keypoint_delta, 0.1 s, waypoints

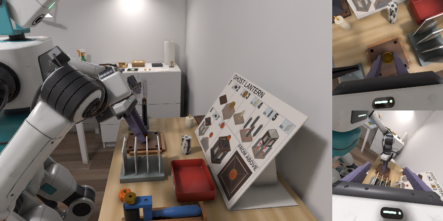R -138 202 525, -3 40 92, 89 -41 21, 128. L -91 433 749, 43 90 -5, -12 0 -99, 42. Camera 469, 0 40 92, 100 0 0

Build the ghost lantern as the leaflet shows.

R501499500 L501500500496501479501501523
